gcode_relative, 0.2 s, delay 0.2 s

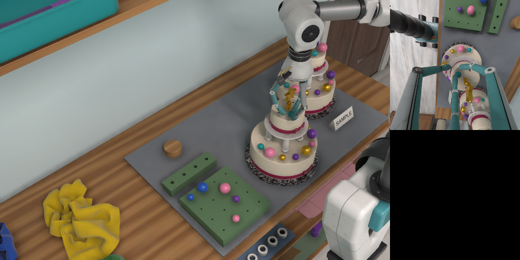R 373 -148 280, 0 0 -100, 92 -39 0, 26, tips 0 -19 200, 17 9 199, -16 10 200. Camera -177 645 1158, 56 -44 -71, -65 -76 -4

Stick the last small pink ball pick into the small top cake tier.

G91 G1 X-3.0 Y39.7 Z-23.5 A-0.2 B0.0 C-8.0 S26.1
